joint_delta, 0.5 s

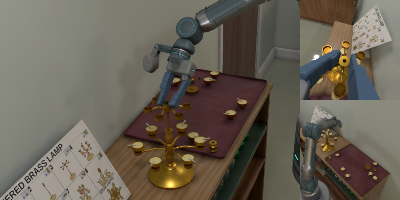R joints -9 22 96 53 44 94, 649 244 1140, 35 62 -70, 88 -47 2, 27. Torso joints 165. Base. Camera 515 1593 1961, 11 -85 -51, -99 -9 -6

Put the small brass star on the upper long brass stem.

R500542548584451386473 B500500500
